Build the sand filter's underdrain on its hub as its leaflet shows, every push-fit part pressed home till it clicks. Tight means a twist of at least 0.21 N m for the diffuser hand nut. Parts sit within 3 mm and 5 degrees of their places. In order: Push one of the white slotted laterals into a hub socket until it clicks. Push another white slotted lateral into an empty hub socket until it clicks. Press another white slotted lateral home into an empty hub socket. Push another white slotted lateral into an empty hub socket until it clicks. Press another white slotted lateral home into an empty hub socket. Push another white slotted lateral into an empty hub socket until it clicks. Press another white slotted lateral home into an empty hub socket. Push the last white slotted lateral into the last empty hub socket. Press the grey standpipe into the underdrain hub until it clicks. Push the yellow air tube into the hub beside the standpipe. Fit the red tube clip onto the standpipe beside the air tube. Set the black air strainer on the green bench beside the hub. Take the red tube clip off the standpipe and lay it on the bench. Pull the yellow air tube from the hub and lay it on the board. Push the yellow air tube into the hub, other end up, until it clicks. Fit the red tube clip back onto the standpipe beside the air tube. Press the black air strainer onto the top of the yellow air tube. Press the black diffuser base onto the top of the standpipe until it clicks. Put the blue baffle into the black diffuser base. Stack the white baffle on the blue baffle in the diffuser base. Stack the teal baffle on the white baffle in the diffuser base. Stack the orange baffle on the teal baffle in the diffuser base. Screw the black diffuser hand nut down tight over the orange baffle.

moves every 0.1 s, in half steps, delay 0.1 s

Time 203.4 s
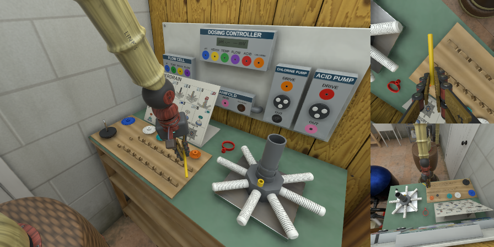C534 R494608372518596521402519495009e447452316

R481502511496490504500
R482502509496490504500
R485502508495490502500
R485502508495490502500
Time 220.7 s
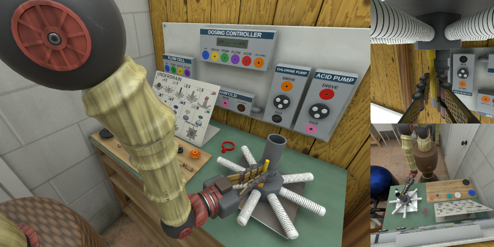C534 R553603342588502547453500589008e471500301

R495498497
R495496497501500498500
R495494497
hold
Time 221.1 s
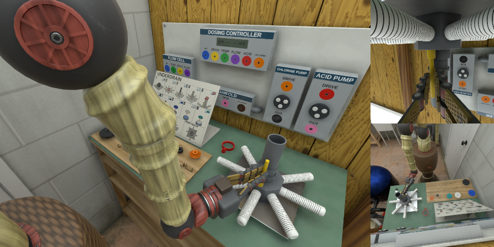C534 R553603342589502546454500589008e471500300

Re531492513
hold
Re526494511
hold
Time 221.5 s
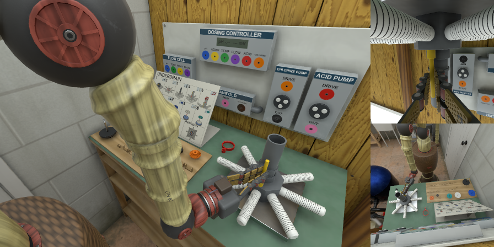C534 R553603342588502547453500589008e474499301

hold
Re508500506
hold
hold
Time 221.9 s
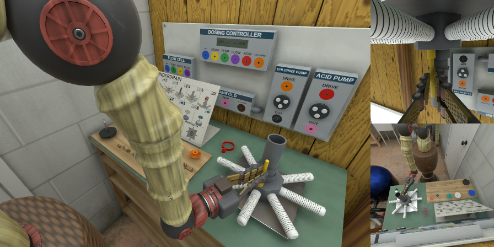C534 R553603342589502547453500589008e475499302

hold
R495492497501500498540
R495492497501500498540
R495492497501500498540
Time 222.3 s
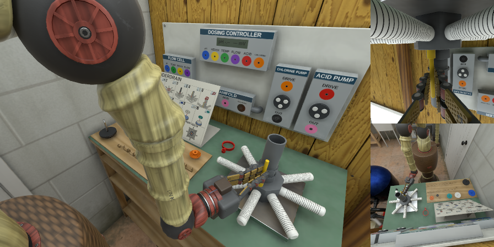C534 R553603342588501547453500589008e475499302

R495492497500500500540
R497496501500500500540
R499496502502500501540
R500498500502500501540
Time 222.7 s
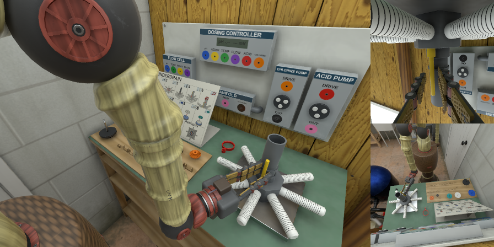C534 R552603342589501547453499589036e475499302

R498492499500500500536
R495476497
R489452495497500501500
R486428493491500513500
